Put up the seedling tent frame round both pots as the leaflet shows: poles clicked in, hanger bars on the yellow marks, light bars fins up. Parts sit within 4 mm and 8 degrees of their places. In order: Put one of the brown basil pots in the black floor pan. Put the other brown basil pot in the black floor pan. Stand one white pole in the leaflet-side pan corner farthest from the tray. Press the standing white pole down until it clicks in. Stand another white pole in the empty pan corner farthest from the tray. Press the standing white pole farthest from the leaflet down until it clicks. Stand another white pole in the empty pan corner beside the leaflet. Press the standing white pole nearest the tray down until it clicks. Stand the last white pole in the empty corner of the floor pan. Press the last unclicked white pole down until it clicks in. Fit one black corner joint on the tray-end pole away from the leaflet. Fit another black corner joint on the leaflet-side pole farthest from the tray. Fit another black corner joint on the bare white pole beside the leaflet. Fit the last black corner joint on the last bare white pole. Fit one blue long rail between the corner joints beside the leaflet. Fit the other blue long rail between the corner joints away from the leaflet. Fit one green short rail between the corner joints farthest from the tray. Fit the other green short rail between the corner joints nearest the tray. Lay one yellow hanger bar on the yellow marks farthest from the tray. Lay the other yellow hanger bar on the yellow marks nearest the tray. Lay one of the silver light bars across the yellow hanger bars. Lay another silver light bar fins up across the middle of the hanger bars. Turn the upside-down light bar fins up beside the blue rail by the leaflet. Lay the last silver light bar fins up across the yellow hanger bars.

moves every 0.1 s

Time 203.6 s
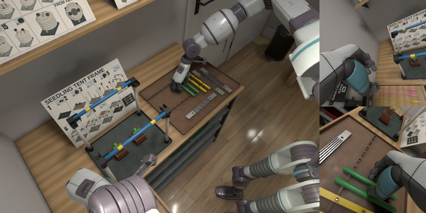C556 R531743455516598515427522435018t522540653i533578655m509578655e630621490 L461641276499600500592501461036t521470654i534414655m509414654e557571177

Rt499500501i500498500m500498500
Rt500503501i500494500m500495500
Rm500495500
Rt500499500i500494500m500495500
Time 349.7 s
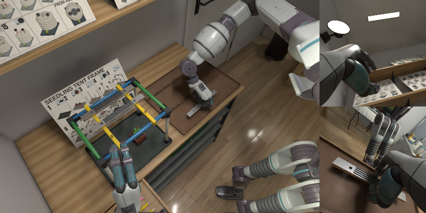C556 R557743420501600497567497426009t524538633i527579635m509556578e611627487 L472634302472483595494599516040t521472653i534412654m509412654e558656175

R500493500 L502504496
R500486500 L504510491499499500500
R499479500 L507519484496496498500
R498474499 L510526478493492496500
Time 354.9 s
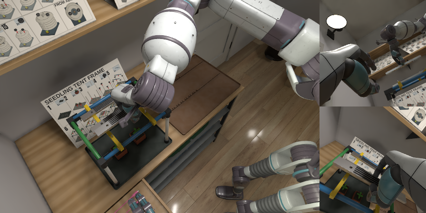C556 R469656347496600503433495574009t524538633i526579635m509556578e533585429 L483668275442517579510599487040t521472653i534412654m509412654e590646155

R501532499500503500500e493511494
R501521500e496510498
R500509501
hold
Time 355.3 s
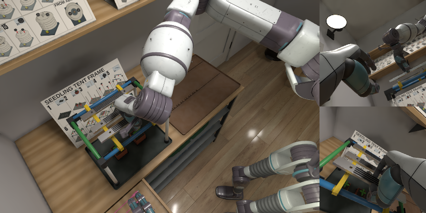C556 R469666346496600503435495576009t524538633i526579635m509556578e531588428 L482667275442516579509599487040t521472653i534412654m509412654e589645155

hold
hold
hold
R501501500501498501500
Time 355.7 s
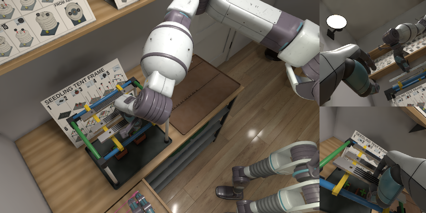C556 R469666346496600503435495576009t524538633i526579635m509556578e530589428 L483667275442516579510599487040t521472653i534412654m509412654e590645155

R502502499502497502500
R501504499
R500504500
R500505500
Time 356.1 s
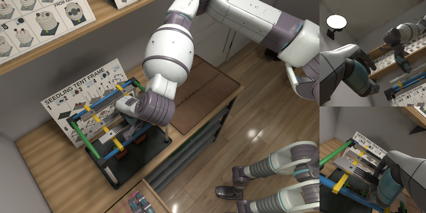C556 R469668346495600505433493574009t524538633i526579635m509556578e530589427 L483667275442516579510599487040t521472653i534412654m509412654e589645155

R500504500500500501500
R500505500
R501505500
R501505500
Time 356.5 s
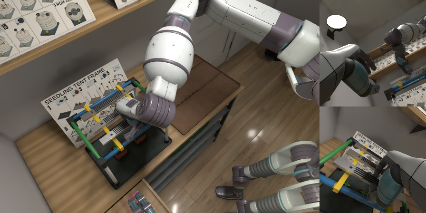C556 R469670346494600505433492574009t524538633i526579635m509556578e530590427 L483667275442517579510599487040t521472653i534412654m509412654e589645155

R500504500
R500504500
R500504500
R500505500
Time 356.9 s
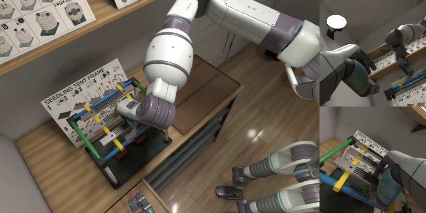C556 R469672346494600505433492574009t524538633i526579635m509556578e530591427 L483667275442517579510599487040t521472653i534412654m509412654e590645155

R500504500
R500502500
R500499500
hold
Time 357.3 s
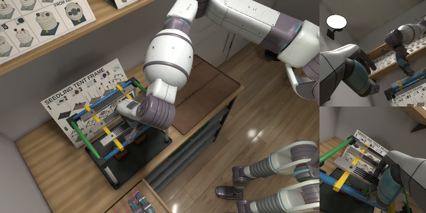C556 R469672346494600505433492574009t524538633i526579635m509556578e530592427 L483667275442517579510599487040t521472653i534412654m509412654e589645155

hold
R500500500
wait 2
Rt501505498i501495498
Rt499500500i500499500
Rt500499500i500501500
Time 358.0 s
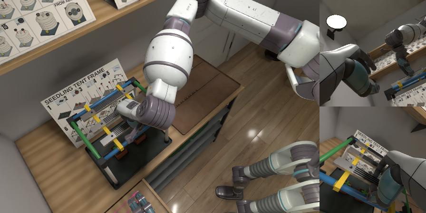C556 R469672346494600505433492574010t524537633i526579635m509556578e530592427 L483667275442516579510599487040t521472653i534412654m509412654e590645155

Rt500499500
Rt500499500i500501500
Rt500499500
Rt500495500i499504499
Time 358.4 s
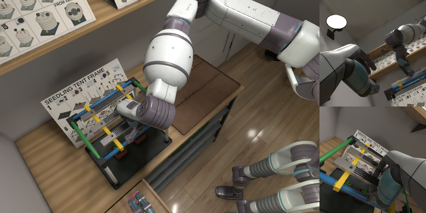C556 R469672346494600505433492574012t524536633i526581635m509556578e530592427 L483667275442516579510599487040t521472653i534412654m509412654e589645155

Rt500495500i499505499
Rm500500502
Ri500501500m500499507
Rm500498509
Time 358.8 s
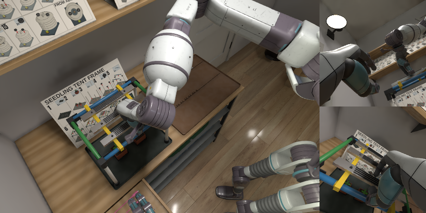C556 R469672346494600505433492574019t524531633i525585635m509555582e530592427 L483667275442516579510599487040t521472653i534412654m509412654e589645155

Rm500498509
Rm499500507
Rt500500501m499500505
Rm500501504
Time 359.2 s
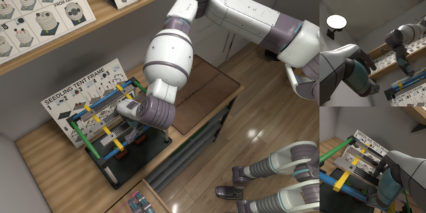C556 R469672346494600505433492574018t524531633i526585635m508554591e530592427 L483667275442516579510599487040t521472653i534412654m509412654e589645155

R500497500i500500501m500500502
R500492500
R500485500t500497500i499504501
R500480500t500494500i499506500
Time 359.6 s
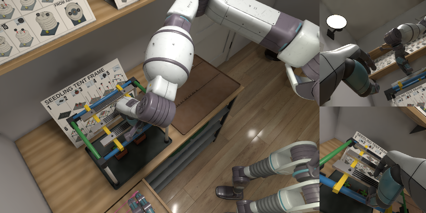C556 R469668346494600505433492574021t524529634i525587636m508554593e530591428 L483667275442516579509599487040t521472653i534412654m509412654e589645155

R502476506
R504473515e513485515
R508474528e520485525
R511478539e527489535
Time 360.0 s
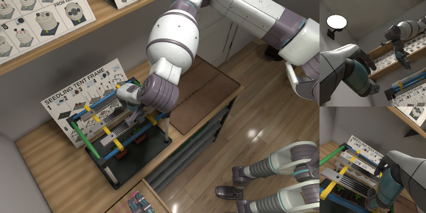C556 R472657354493600505433492574027t524525634i525591635m508554593e535585434 L482667275442516580510599487040t521472653i534412654m509412654e590645155

R513484547e531495540
R513487549e534498541
R514491550e536501540
R514491549e538503539
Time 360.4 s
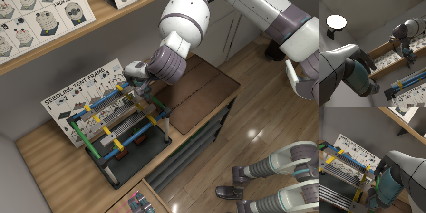C556 R477652375493600505433492574027t524525634i525591635m508554593e549584451 L483667275442516579509599487040t521472653i534412654m509412654e590645155

R514492549e540504538
R514494550e541508536
R513494550e542507533
R514495550e544510532
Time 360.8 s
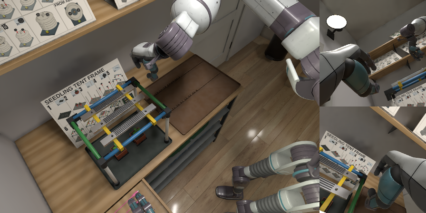C556 R483649396493600505433492574027t524525634i525591635m508554593e567587467 L483667275442516580509599487040t521472653i534412654m509412654e590645154

R514497550e545512530
R514496550e545515527
R513496547e544513524
R512497544
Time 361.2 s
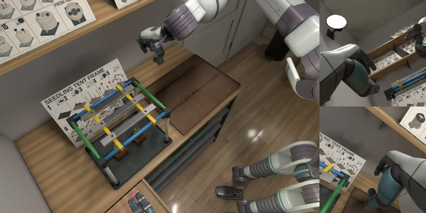C556 R489648417493600505433492574027t524525634i525591635m508554593e586592478 L483667275442517579510599486040t521472653i534412654m509412654e589645155

R509497535
R507499523
R503500512
hold
